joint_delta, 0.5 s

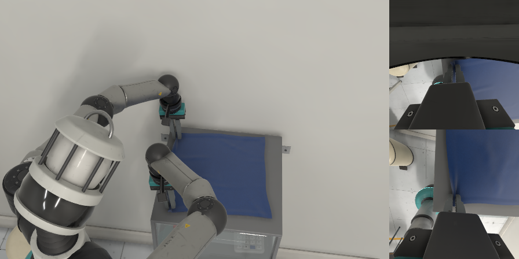R joints 85 -10 -105 75 -96 79 -142, 362 140 894, 8 -7 -99, 75 -65 11, 7. L joints 86 36 -114 36 -66 68 -136, 544 353 894, 8 -6 -99, 74 -66 10, 7. Torso joints 279. Camera -63 -511 2070, 42 53 -74, 79 -61 1

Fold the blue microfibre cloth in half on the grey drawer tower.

R497508499497500494490501 L490484504477503500494493
